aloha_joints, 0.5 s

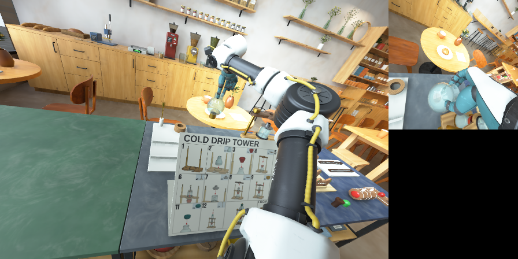R joints 13 120 71 85 -81 65, 411 -736 1058, 0 0 -100, 15 -99 0, 38, tips 14 18 124, 24 71 125, 6 71 125, -11 43 56, -22 41 51. Torso joints 138. Base. Head -57 23. Camera 179 -84 1239, 37 -77 -51, -81 -54 23
[0.231, 2.087, 1.232, 1.488, -1.405, 1.135, 0.39, 0.014, 0.018, 0.124, 0.024, 0.071, 0.125, 0.006, 0.071, 0.125, -0.011, 0.043, 0.056, -0.022, 0.041, 0.051, 0.138, 0.000, 0.000, 0.000, -1.000, 0.398]

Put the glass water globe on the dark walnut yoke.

[0.223, 2.092, 1.229, 1.495, -1.402, 1.134, 0.24, 0.017, 0.044, 0.118, 0.023, 0.059, 0.122, 0.005, 0.059, 0.121, -0.010, 0.042, 0.056, -0.021, 0.041, 0.051, 0.138, 0.032, 0.008, -0.117, -0.998, 0.399]
